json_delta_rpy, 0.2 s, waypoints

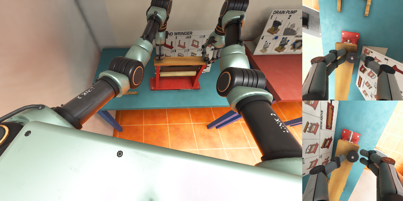R 691 -205 259, 0 0 -100, -84 -55 0, 36, tips 0 -28 145, 12 25 146, -12 25 147. L 666 77 259, 0 1 -100, 95 30 0, 35, tips 0 27 145, 12 -25 146, -12 -26 147. Base. Camera 120 12 692, 48 9 -87, 19 -98 0

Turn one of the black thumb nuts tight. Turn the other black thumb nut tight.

{"right": {"position": {"x": 0.0, "y": -0.1, "z": 0.0}, "rotation": {"roll": 0.0, "pitch": -0.5, "yaw": 27.2}, "grip": 0.30, "thumb": {"thumb_x": 0.0, "thumb_y": -1.1, "thumb_z": -0.2}, "index": {"index_x": 0.0, "index_y": 0.5, "index_z": 1.0}, "middle": {"middle_x": 0.0, "middle_y": 1.1, "middle_z": -0.1}}, "left": {"position": {"x": -1.2, "y": -0.3, "z": 0.2}, "rotation": {"roll": 0.0, "pitch": 0.0, "yaw": 27.2}, "grip": 0.29, "thumb": {"thumb_x": 0.0, "thumb_y": 0.8, "thumb_z": 0.0}, "index": {"index_x": 0.0, "index_y": -1.0, "index_z": 0.5}, "middle": {"middle_x": 0.0, "middle_y": -1.3, "middle_z": -0.1}}, "base": {"forward": -0.4, "left": 0.6, "turn_left": 0.0}}
